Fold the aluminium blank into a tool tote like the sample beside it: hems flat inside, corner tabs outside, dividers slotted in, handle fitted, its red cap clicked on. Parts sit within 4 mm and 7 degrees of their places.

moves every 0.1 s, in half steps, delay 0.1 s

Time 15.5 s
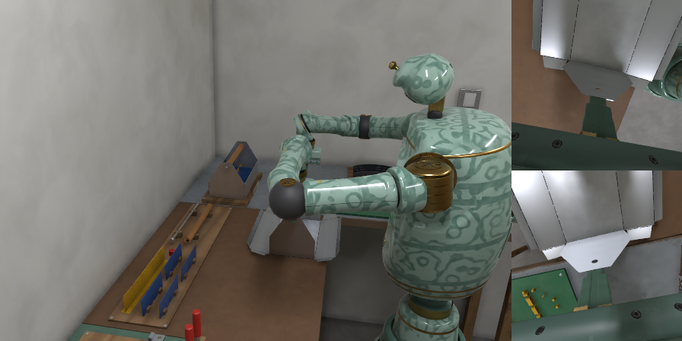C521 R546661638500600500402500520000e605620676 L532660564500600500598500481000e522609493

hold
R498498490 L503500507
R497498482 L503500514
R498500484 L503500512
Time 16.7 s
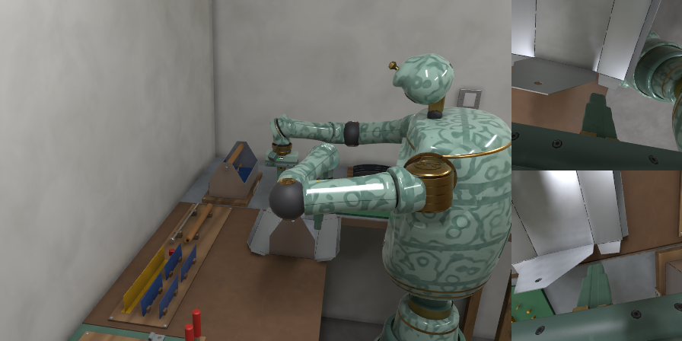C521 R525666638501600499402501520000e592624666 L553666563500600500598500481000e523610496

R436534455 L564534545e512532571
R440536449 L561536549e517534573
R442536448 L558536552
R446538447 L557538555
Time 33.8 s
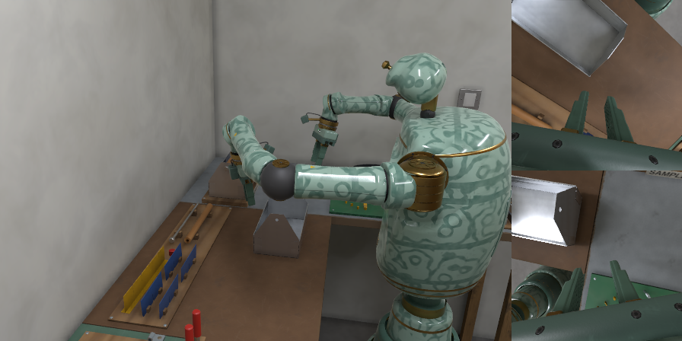C521 R557647653474596490479505598038e636604689 L500648570516599501522498402024e516601502

R500500500 B525502498
B526503498
B526503498
B526503497
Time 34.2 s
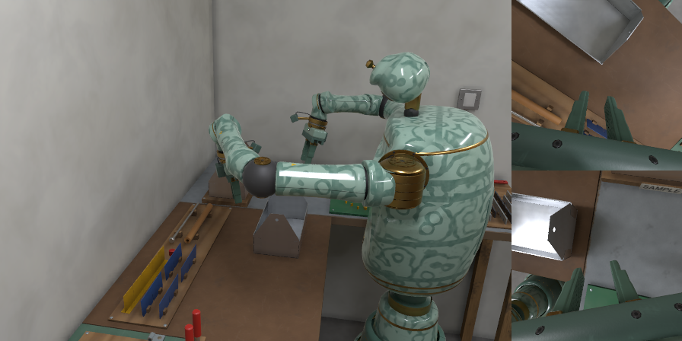C521 R548647656474596490480505598038e627604691 L490648573516599501521497402024e506601505

B524502497
B522502497
B520502498
B517502499
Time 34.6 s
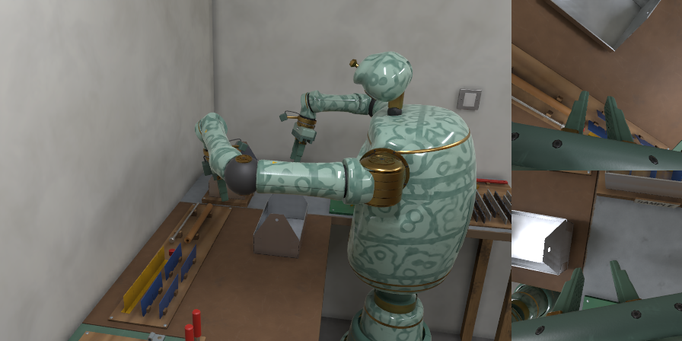C521 R539648659474596490481505598038e618604694 L480648577516599501520497402024e496601509

B513501499
B508500499
hold
hold
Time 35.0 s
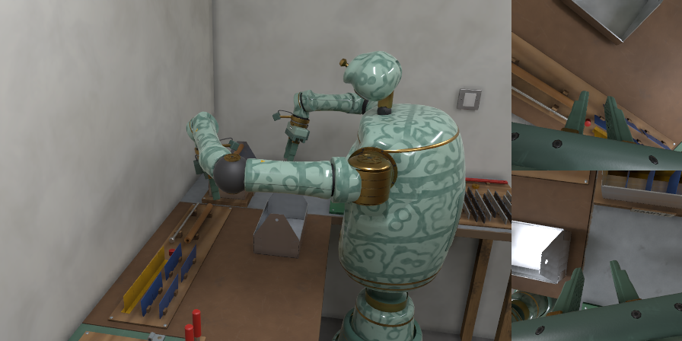C521 R533648661474596490481505598038e613604695 L474648579516599501520497402024e490601511

hold
hold
hold
hold
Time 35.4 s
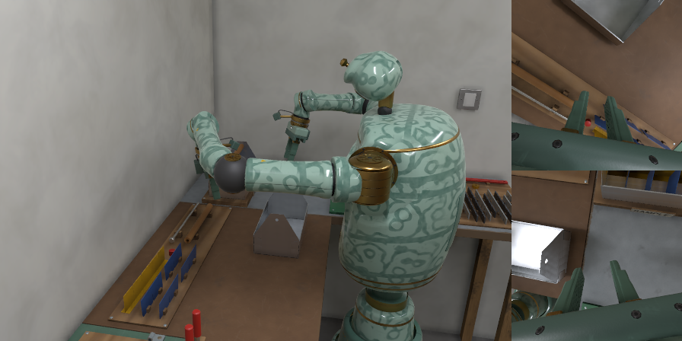C521 R534647661474596490481505598038e613604695 L475648579516599501520498402024e490601511

R502498499
hold
hold
R503498501499486503500 L481510478499486503500
R504498500496472506500 L461520456497470503500
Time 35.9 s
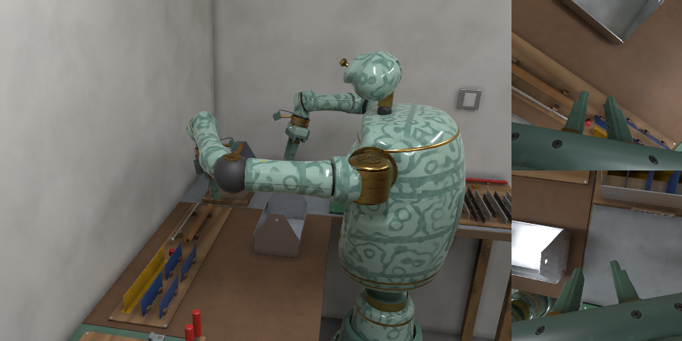C521 R534647661474596490480505598038e613604695 L475648579516599501520498402024e490601511

R504498500496464506500 L449526444497462503500
R504498500496464506500 L450526445497462503500
R503500503496464506500 L451526447498462505500
R505500502496464506500 L453524446496462506500
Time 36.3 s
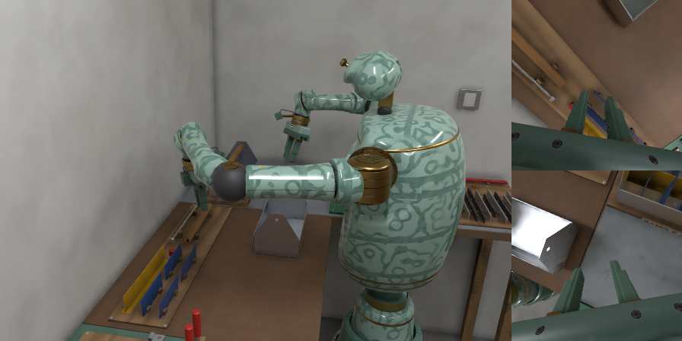C521 R534647662473594481456506590038e617604695 L464653568513599502545496411024e490603503

R506498499496464506500 L453524446496464506500
R506498499496464506500 L452526445496464506500
R505498502495464504500 L452528445498462505500
R505498502495464504500 L452526445497462503500
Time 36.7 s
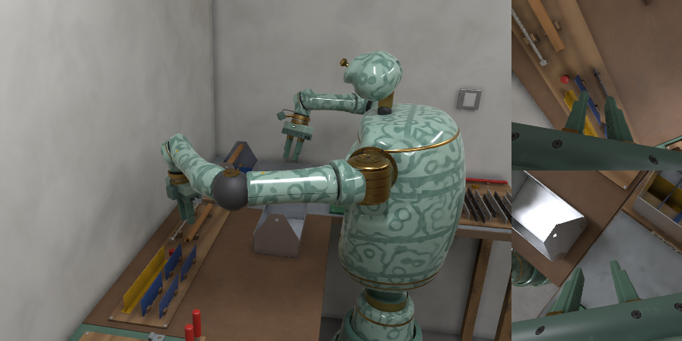C521 R535647662476593471434506575038e618605695 L454659557508600503567497426024e491605496

R507498501496464506500 L451524447497464503500
R507498501494464507500 L451524447496464506500
R508498503494464507500 L452526445496462506500
R505498502496464506500 L452526445496462506500
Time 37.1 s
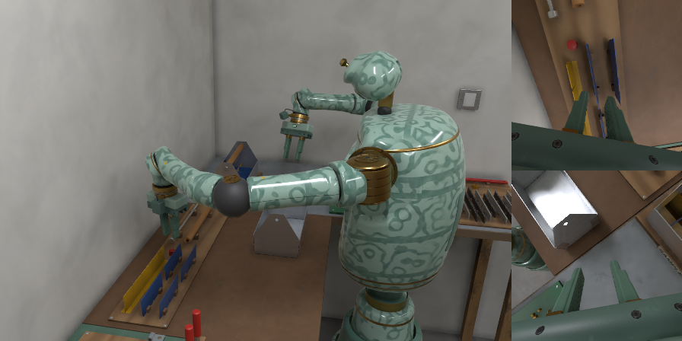C521 R537647662480591462417505555038e618605695 L444664546504600502585497447024e491607492

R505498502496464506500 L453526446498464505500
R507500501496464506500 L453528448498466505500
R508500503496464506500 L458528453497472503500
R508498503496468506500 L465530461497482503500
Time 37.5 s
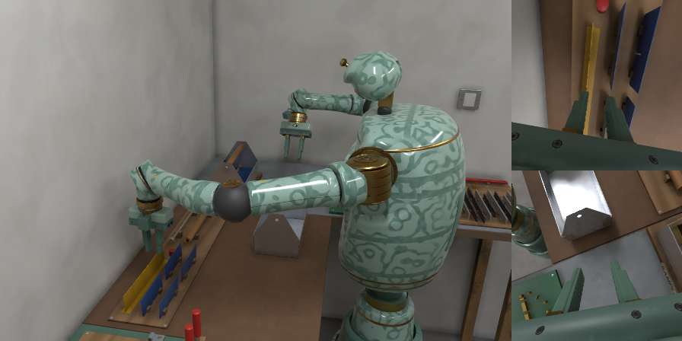C521 R538647663487589456405502532038e617606695 L434670535501600501595499470024e492610491

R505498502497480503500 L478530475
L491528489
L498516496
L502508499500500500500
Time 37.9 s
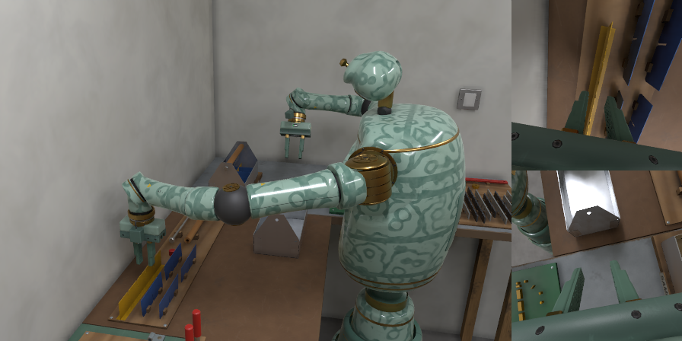C521 R539647663491588453402500520038e615607695 L430677530500600500597500475024e492613493

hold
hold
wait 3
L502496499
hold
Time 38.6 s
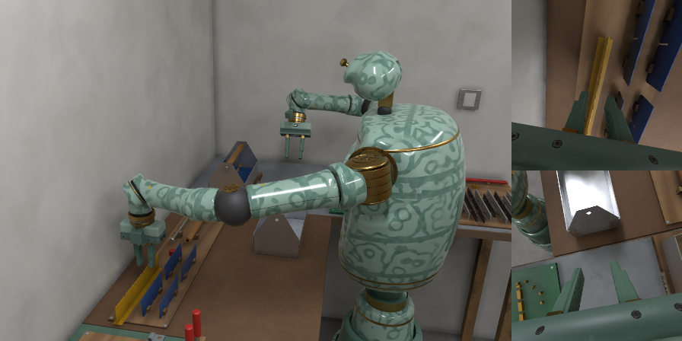C521 R539647663491588453402500520038e615607695 L430677530500600500597500475024e492613493

hold
hold
L496486480500498500500
L491474460
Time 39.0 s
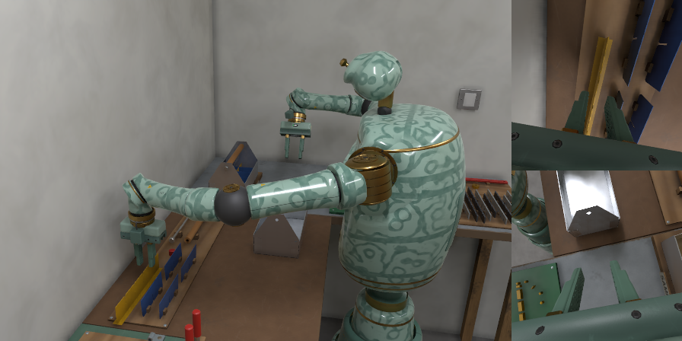C521 R539647663491588453402500520038e615607695 L430676530500600500597500475024e492613493

L488484453500498500500
L491506458500498500500
L494518470500498500500
L496516480
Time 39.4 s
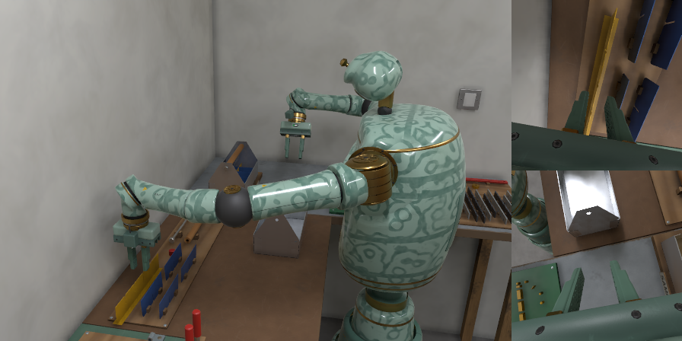C521 R539647663491588453402500520038e615607695 L428675521500600500597500477024e492612489

L499508487
L499502494
hold
hold
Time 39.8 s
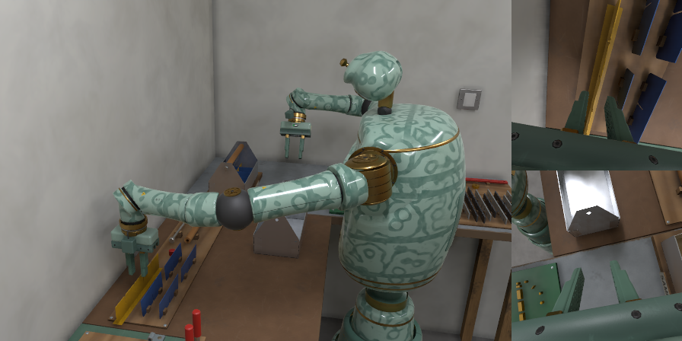C521 R539647663491588453402500520038e615607695 L427677519500600500597500477024e493613489

hold
L500512500
L499528498500502500500
L499540498
L500540500500502500500
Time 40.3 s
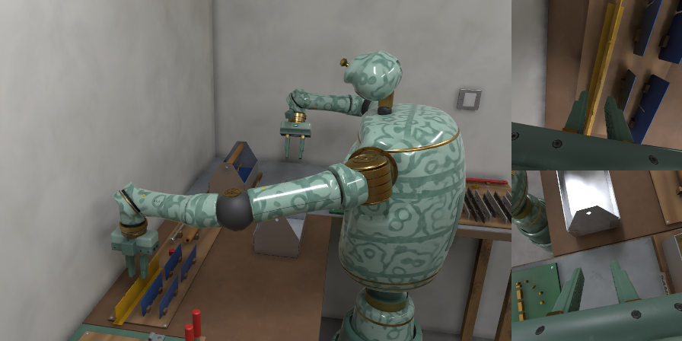C521 R539647663491588453402500520038e615607695 L427679519500600500597500477024e493615490

L502526499
L502508499
hold
L500498500500500500476
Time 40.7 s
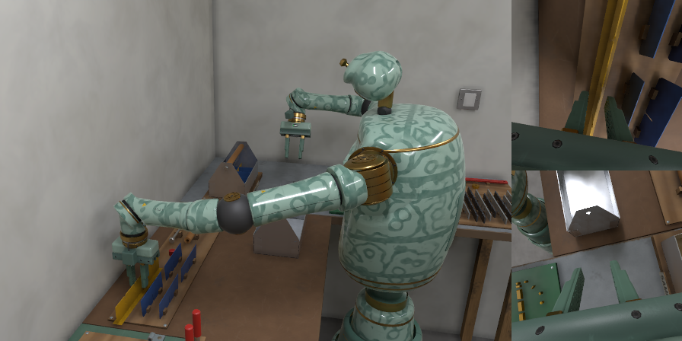C521 R539647663491588453402500520038e615607695 L427685519500600500597500476024e493618491

hold
hold
hold
L502492499e499488494
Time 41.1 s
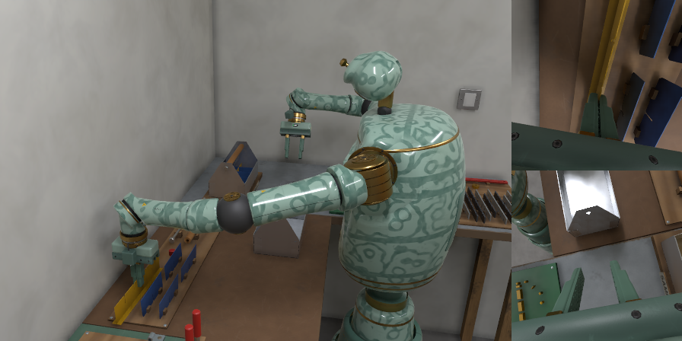C521 R539647663491588453402500520038e615607695 L427685519500600500597500476000e493618492

L503454501
L507414506
L527402523
L553420540
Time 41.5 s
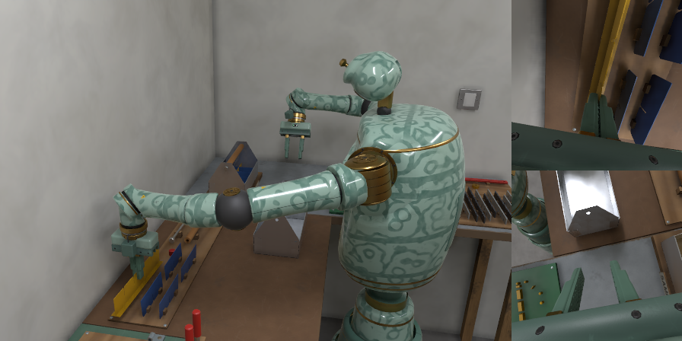C521 R538647663491588453402500520038e615607695 L427677519500600500597500476000e492613489

L570446557500500500500
L580462568
L585474570
L588476571
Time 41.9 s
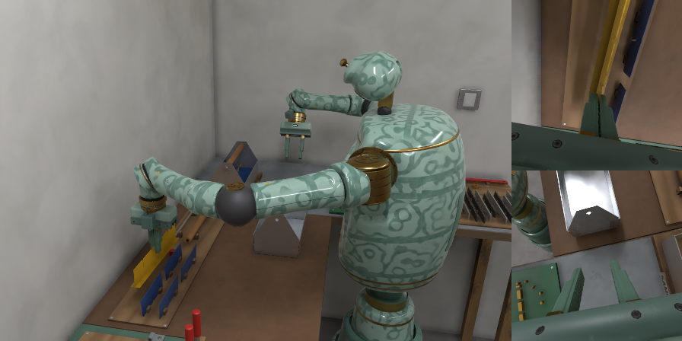C521 R539647663491588453402500520038e615607695 L440664530499600500597501476000e494607481

L588478571501498497500e498478505
L586478572e494474516
L587478574
L587478574500498500500
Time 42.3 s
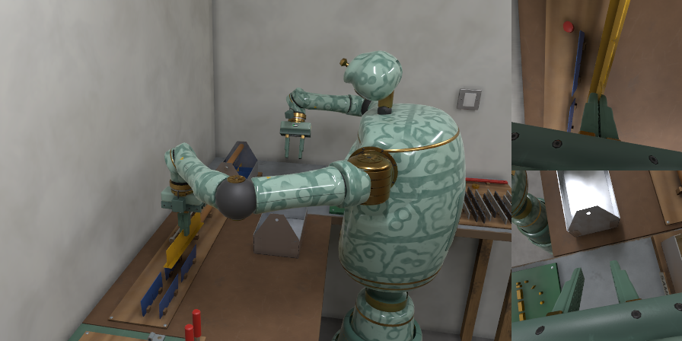C521 R539647663491588453402500520038e615607695 L458659544500600500597500477000e494602481

L587476574
L588478571
L588478571
L586478572
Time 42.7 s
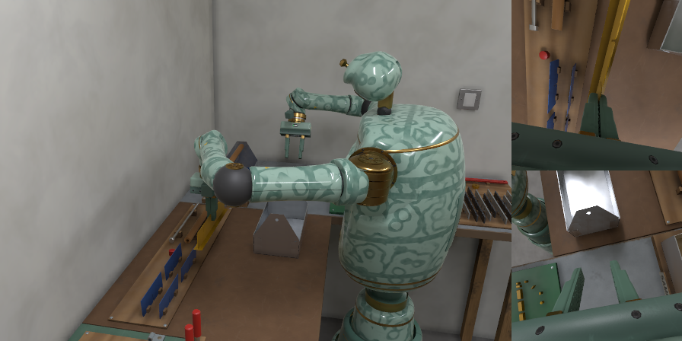C521 R539647663491588453402500520038e615607695 L475655559499600500598501478000e492598488

L586478572
L585476570501498497500
L585476570
L585478570
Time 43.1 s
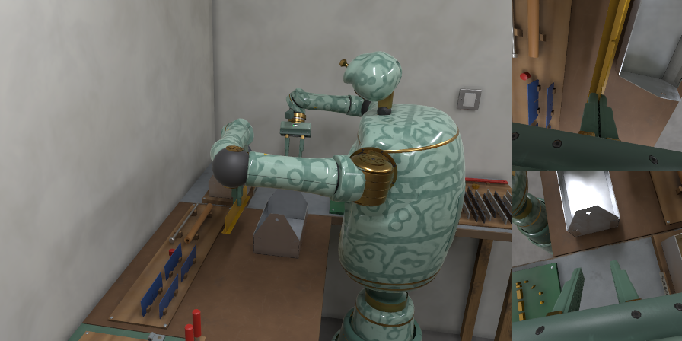C521 R539647663491588453402500520038e615607695 L493651574500600500598500479000e491592501

L585478570500500500500
L585478570
L582478567
L575482561502498499500
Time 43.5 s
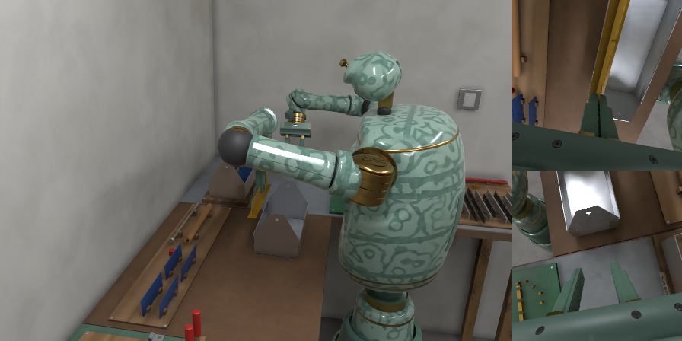C521 R539647663491588453402500520038e615607695 L510646588500600499598500479000e493585518

L564490551
L553498542
L534510527
L516520511e501522517
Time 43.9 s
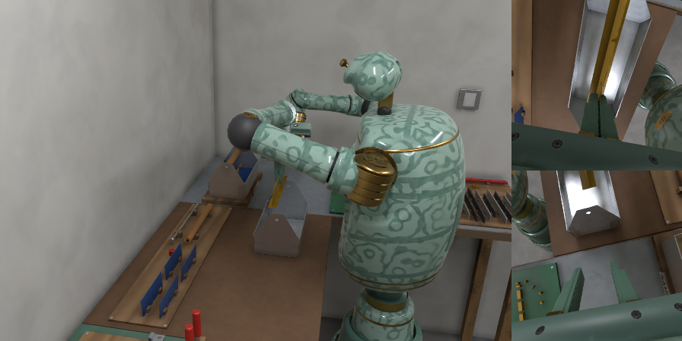C521 R539647663491588453402500520038e615607695 L524644600500600500598500480000e498582532

Re500494500 L503516501e497520503
L500508500
hold
hold
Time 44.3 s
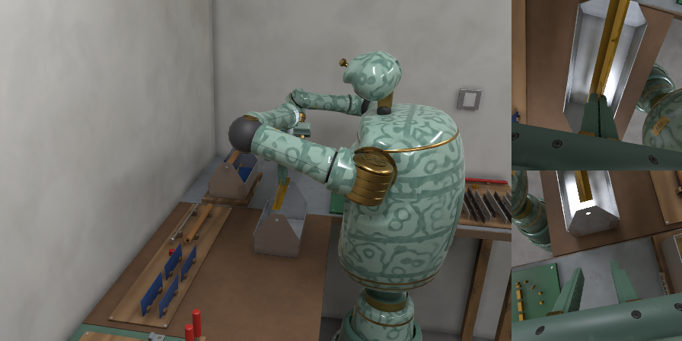C521 R538646663491588453402500520038e615606695 L526647601500600500598500480000e498584535

hold
L499498498
hold
hold
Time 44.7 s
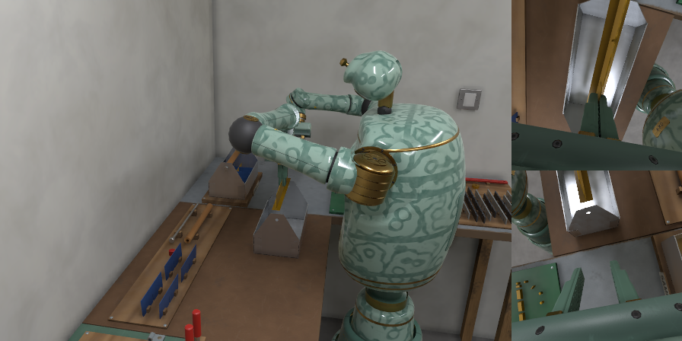C521 R538647663491588453402500520038e615606695 L526647601500600500598500480000e498585535

L504504500498500501500
L507512501
L507520501497500499500
L504528498
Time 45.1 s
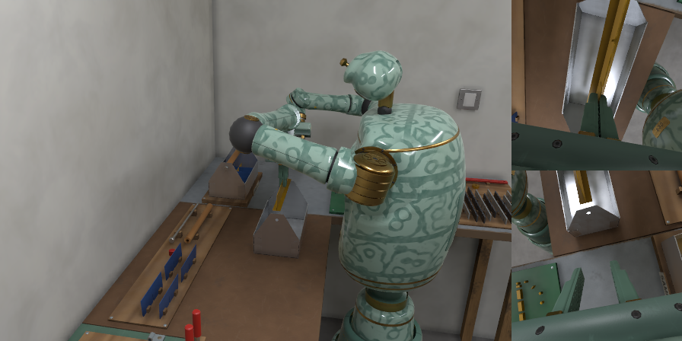C521 R539647663491588453402500520038e615606695 L527649601500600499598500480000e498585535

L502552499500500500500
L500578500
L500596500
L502602499
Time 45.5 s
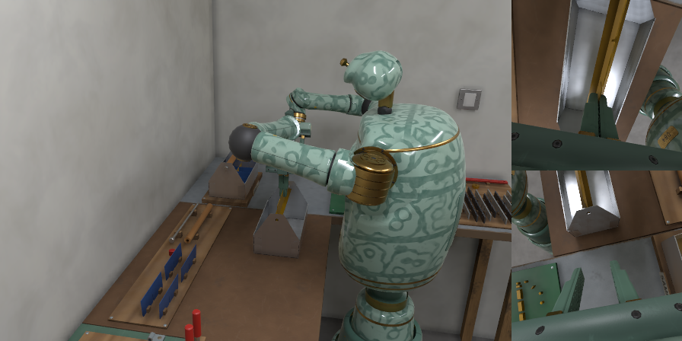C521 R539647663491588453402500520038e615606695 L527659601500600499598500480000e498592537

L501602497
L499594498
L499570498
L502544499
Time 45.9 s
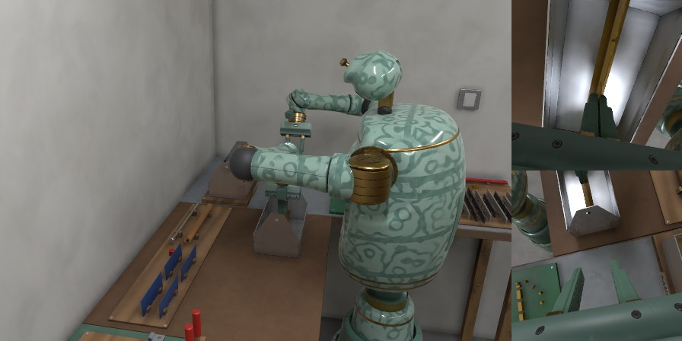C521 R539647663491588453402500520038e615606695 L527680601500600499598499480000e498607538

L502520499
L502508499
hold
hold
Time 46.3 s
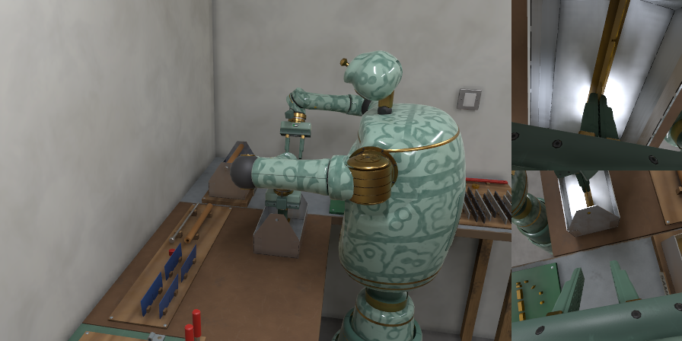C521 R539647663491588453402500520038e615606695 L527686601500600499598500480000e498611538

L500500500498500501524
hold
hold
hold
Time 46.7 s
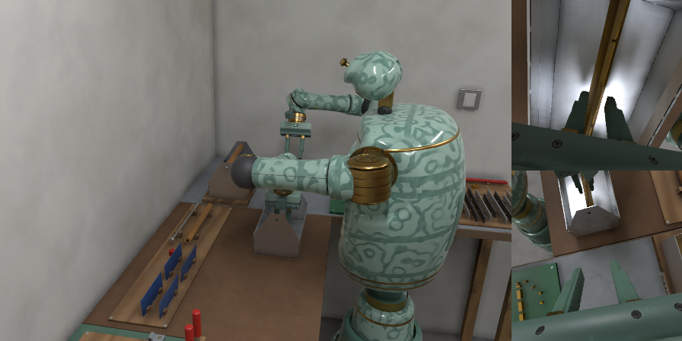C521 R539647663491588453402500520038e615606695 L527687601500600499598500480024e499611538

L499492498
L498452496
L491414493498500501500
L463414475496500502500e483442470
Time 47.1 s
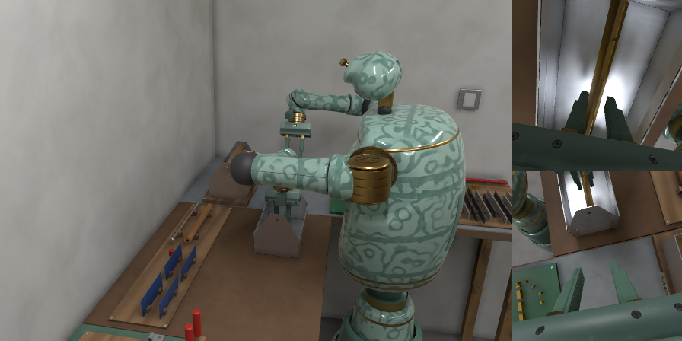C521 R538647663491588453402500520038e615606695 L526680601500600499598500480024e498608538

L432440455493500505500e478460449
L411470441492500506500
L404490435492500506497
L401504432492498506500
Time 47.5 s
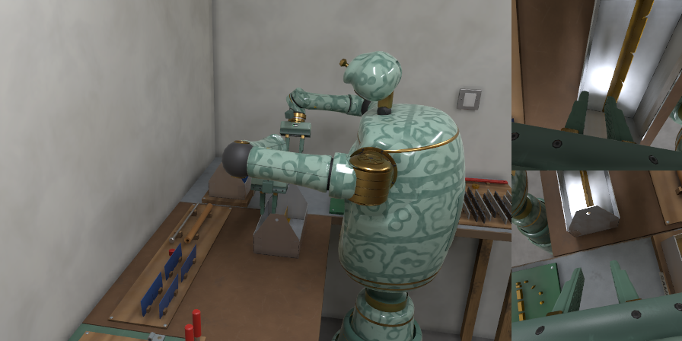C521 R538647663491588453402500520038e615607695 L512670592497600494598502480024e494599529

L400504435492498506500
L400504435492500506500
L401504434492500506500
L401504432492500508500
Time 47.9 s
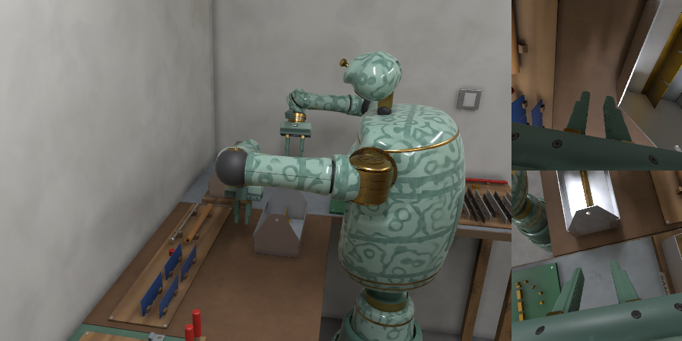C521 R539647663491588453402500520038e615607695 L491671579493599489598505480021e491599516

L404504435492498508500
L406506439492498506500
L412506443492500506500
L426510450493500505500
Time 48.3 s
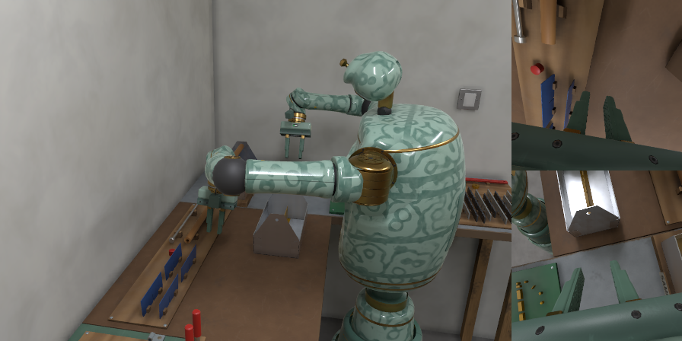C521 R539647663491588453402500520038e615607695 L471672565489598483598507481021e490601506

L441512460
L464520477
L484526489
L497518497
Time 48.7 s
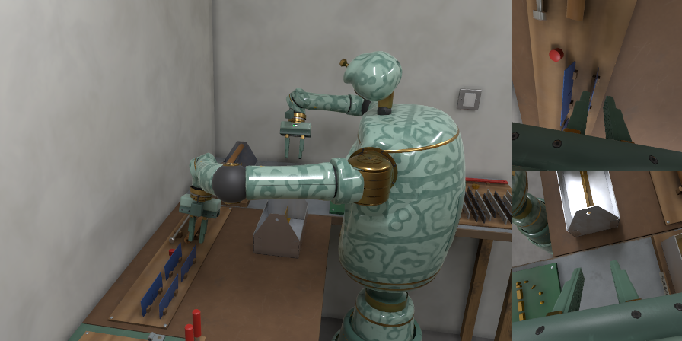C521 R539647663491588453402500520038e615607695 L461676558488597481598508480021e490604502

L500508500
hold
hold
hold
L496508500498500496500
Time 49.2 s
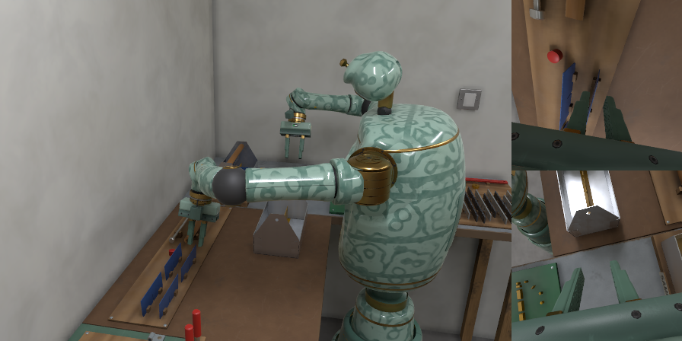C521 R539647663491588453402500520038e615607695 L460678558487597481598509480021e490605502

L490518498498500490500
L493528499
L497532499
L500522500
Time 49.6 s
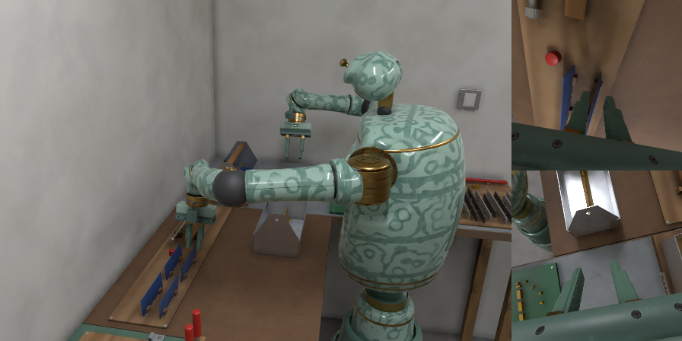C521 R538647663491588453402500520038e615607695 L459681558492598480598504480021e490608504

hold
hold
L502498499500500500479
hold
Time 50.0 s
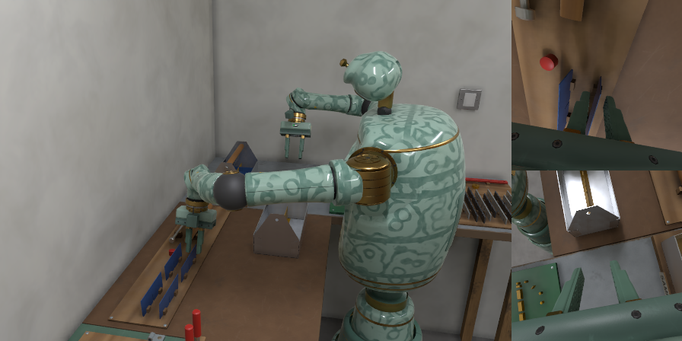C521 R539647663491588453402500520038e615607695 L459684558492598480598504480021e490610505

hold
hold
L502492499
L503456503
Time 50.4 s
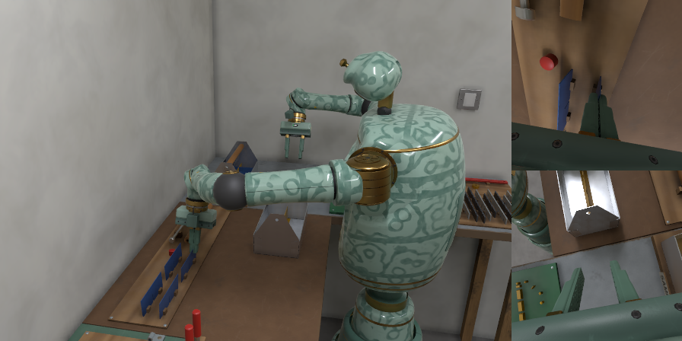C521 R539647663491588453402500520038e615607695 L459684558492598480598504480000e490610505

L507418512500496500500
L517416530500484500500
L527442547500470500500
L535468561499464498500
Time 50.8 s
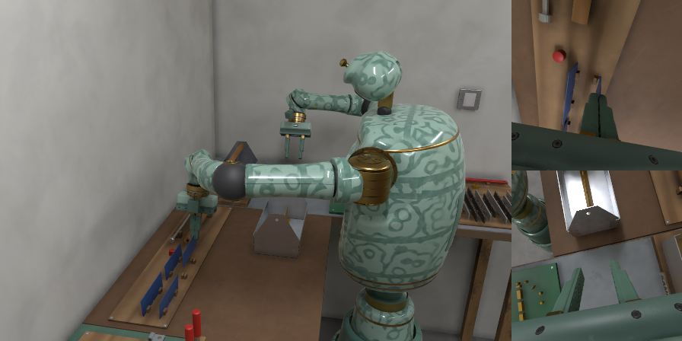C521 R539646663491588453402500520038e615607695 L460671561492598480599505485000e490602506

L538478566501462497500
L539484568501460497500
L539484570502460499500
L542488571502462499500
